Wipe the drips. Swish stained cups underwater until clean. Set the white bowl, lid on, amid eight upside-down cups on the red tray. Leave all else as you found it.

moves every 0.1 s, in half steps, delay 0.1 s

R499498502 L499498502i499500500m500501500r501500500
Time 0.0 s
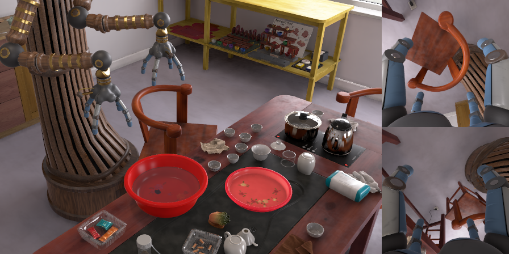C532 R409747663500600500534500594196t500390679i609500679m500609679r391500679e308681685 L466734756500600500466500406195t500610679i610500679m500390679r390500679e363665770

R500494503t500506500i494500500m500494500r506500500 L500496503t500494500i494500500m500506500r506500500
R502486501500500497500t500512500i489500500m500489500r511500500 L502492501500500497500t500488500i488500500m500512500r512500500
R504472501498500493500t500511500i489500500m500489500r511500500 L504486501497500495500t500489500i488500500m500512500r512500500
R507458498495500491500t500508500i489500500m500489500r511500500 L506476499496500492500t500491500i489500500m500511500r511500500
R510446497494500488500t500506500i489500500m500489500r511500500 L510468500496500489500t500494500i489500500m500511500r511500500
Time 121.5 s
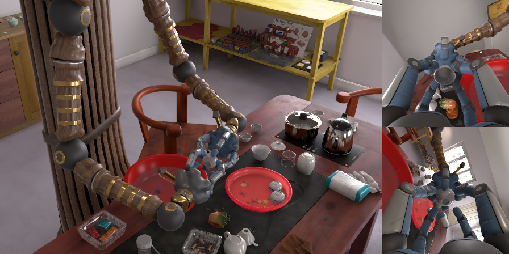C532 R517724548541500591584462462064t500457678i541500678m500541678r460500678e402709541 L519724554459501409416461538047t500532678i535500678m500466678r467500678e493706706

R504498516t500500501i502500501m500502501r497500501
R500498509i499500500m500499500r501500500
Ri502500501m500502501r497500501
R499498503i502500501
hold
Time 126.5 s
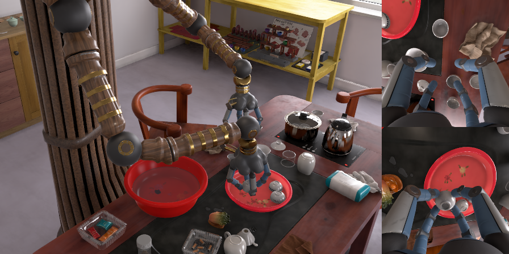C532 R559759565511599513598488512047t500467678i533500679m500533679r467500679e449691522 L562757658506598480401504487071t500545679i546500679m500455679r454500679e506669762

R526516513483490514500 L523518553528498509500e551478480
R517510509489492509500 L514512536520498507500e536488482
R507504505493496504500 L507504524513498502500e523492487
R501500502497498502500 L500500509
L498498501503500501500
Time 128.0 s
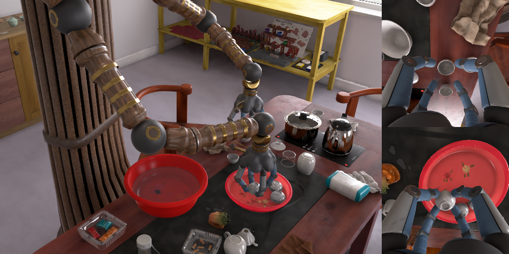C532 R564763567500600500598500521047t500467678i533500679m500533679r467500679e468682527 L567761669500600500401500486071t500545679i546500679m500455679r454500679e517664757

R496516498 L496516500500492500500t500496499i495500498m500506498r506500498
R497530499 L496528500499490498500t500498500i498500500m500502500r502500500
R497538499 L497536502499488498500t500499500i498500500m500502500r502500500
R497536499499500498500 L496538500500492500500t500497499i494500499m500506498r506500498
R497530499 L497532499t500500501i500499500m500501500r501500500
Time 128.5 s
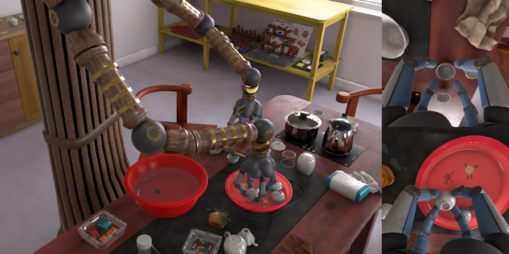C532 R564771566499600500598501521047t500467678i533500679m500533679r467500679e468683529 L566768670500600500403500478065t500543678i543500678m500458678r457500679e515668756

R497520499 L497522499i501500501m500498501r498500501
R497510499 L497510499t500502501
L497502499m500497501
hold
hold
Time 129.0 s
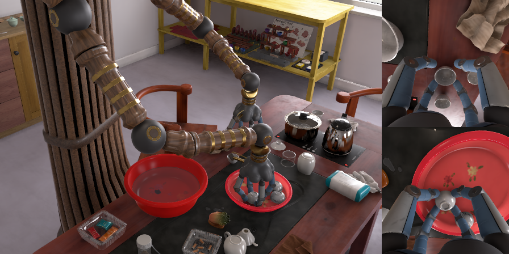C532 R564775566500600500598500521047t500467678i533500679m500533679r467500679e467684530 L566773670500600500403500477066t500543679i543500679m500457679r457500679e514670754

hold
hold
hold
L498498501
hold
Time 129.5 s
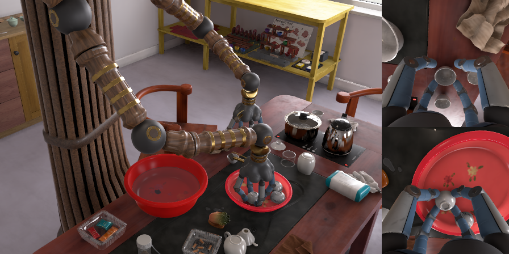C532 R564775566500600500598500521047t500467678i533500679m500533679r467500679e467684530 L566773670500600500403500477067t500543679i543500679m500457679r457500679e514670754

hold
hold
Rt500502499i496500499m500496498r504500499 Lt500495500i495500500m500505500r505500500
R497498499500502500500t500501500i499500500m500499500r501500500e508494498 L499498498500502500500
R497498499498502497500t500499500i501500500m500501500r499500500e502496496 Lt500495500i495500500m500505500r506500500
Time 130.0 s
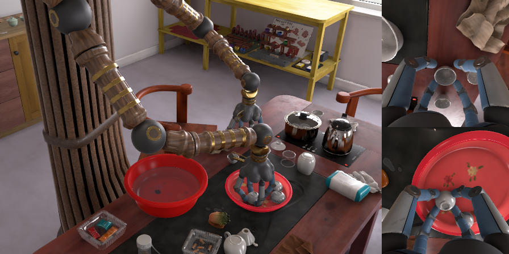C532 R564775566500600500598500520048t500466678i533500679m500533679r467500679e467684530 L566773670500600500403500478062t500541679i541500679m500459679r459500679e514670755

R496496500495498491500t500498500i502500500m500502500r498500500 L497496499500498500500t500495500i495500500m500506500r506500500
R494492501491498484500t500498500i502500500m500502500r498500500 Lt500495500i495500500m500505500r505500500
R494490501485500478500t500498500i502500500m500502500r498500500 Lt500495500i495500500m500506500r506500500
R492488502482500473500i503500500m500502500r497500500 L497496499t500495500i498500500m500506500r506500500
R492488502480500470500m500502500 L498492501t500495500i500500499m500501500r501500500
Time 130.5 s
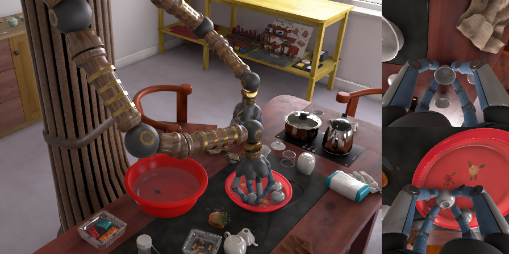C532 R564773566513599491597489521053t500463679i536500679m500536679r464500679e462687528 L566772670500600500403500477048t500534679i535500680m500466680r465500680e514670755

R497488499480500470500t500499500 L498480501t500497498i494500497m500505497r506500497e510490501
R502490499482500473500 L496468498t500495497i489500496m500510495r510500495e512484505
R508492493485500478500 L490454487501500497500i490500497
R515494489489500485500 L481444479i491499497r509500496
R521496484495500491500e514492497 L468440463498500497500m500509497
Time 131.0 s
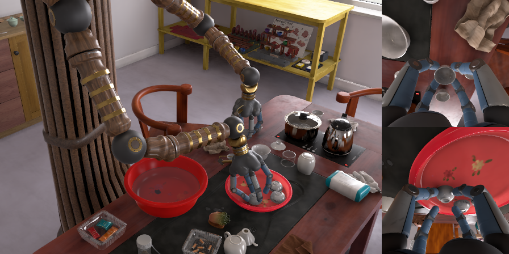C532 R566770565536590477592470525056t500462679i538500679m500538679r462500679e452692527 L565764668501600500403501477046t500532679i534501679m500466679r467500679e515668756

R526498481497500495500e522486494 L454444448497500495500
R528498477 L445448435499500494500
R528498480 L439450429499500494500
R524498482 L435450426497500495500r507499497e518516467
R520496486 L435450426497502495500
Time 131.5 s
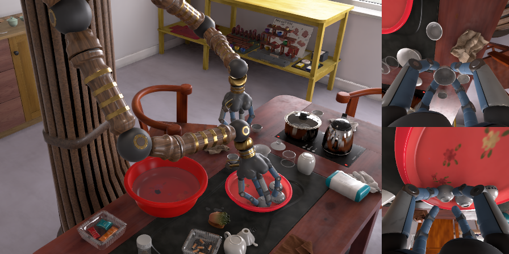C532 R573770560539589475591468525056t500462679i538500679m500538679r462500679e456690527 L552750652506600498403506477046t500532678i534501679m500467679r467501679e516669754

R511492491 L438452427500506496500
R501486495 L437456425501508497500
R492472498503500501500 L433464423500508500500e532524431
R486462499507500501500 L432474421500508500500e530526423
R475458493512500500500 L431484420501508502500e525532414
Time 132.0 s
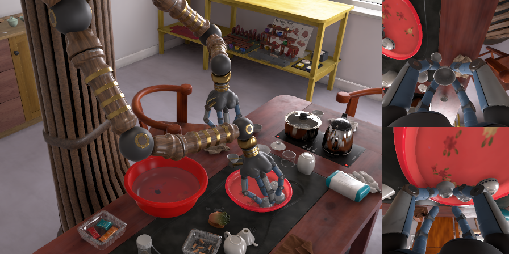C532 R575766559538589476591467525056t500462679i538500679m500538679r462500679e458688526 L535738632509600496402508482046t500532678i534501679m500467679r467501679e523675740

R467458487520498503500 L430492418501506502500e517534409
R459462480530498504500 L430498418501508502500e513534405
R451466475534498504500 L430500418501508502500e507534404
R448470474537498504500 L430500418502508503500e501532401
R447472472539498503500 L430498418502508503500m501508497r507498498e498528400
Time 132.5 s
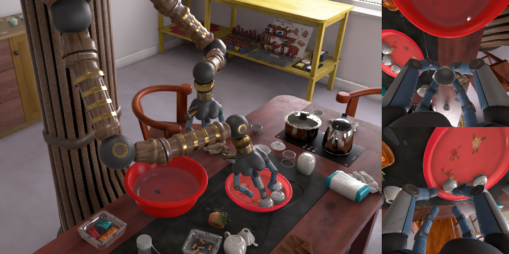C532 R565756555537593498592464518056t500462679i538500679m500538679r462500679e444690517 L516737610507600498401506489046t500532678i534501679m500467679r467501679e527684715

R449472471539498503500 L431502420499508503500e493526403
R448474474539498503500 L431506420499506503500e489524405
R448474474539500503500 L432508421499506503500e485518405
R450472473540500502500 L432510421499508503500e482512407
R450472473539500501500 L432512421499508503500e480508408
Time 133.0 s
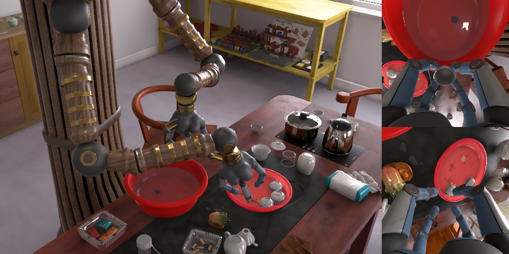C532 R551748548535588531592462505056t500462679i538500679m500538679r462500679e425693512 L497739587503600499400503496046t500532678i534501679m500467679r467500679e525691687

R448476474539500501500 L434512425499508503500e484502410
R453478478537500500500 L440510431499506503500e504482415
R460480482531500498500 L449508439499506503500e512474424
R471484489522500499500 L466504457i492498497m501509496e505482449
R483490494513500499500 L479502475497502502500e499494473
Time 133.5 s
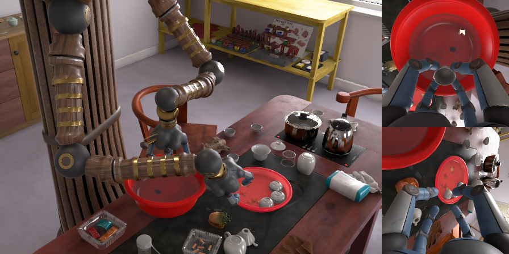C532 R539742542536574557592461492056t500462679i538500679m500538679r462500679e411696515 L481742568501600501400501503046t500532678i534501679m500467679r467500679e522689662

R493494499 L491500492
hold
hold
hold
hold
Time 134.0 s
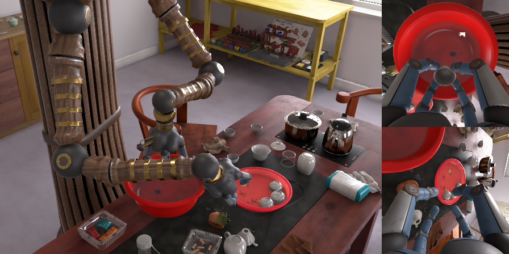C532 R538741542536571560592461491056t500462679i538500679m500538679r462500679e409697515 L479742566500600500400500503046t500532678i534501679m500467679r467500679e522688659

R497498502
hold
L500498504
hold
hold
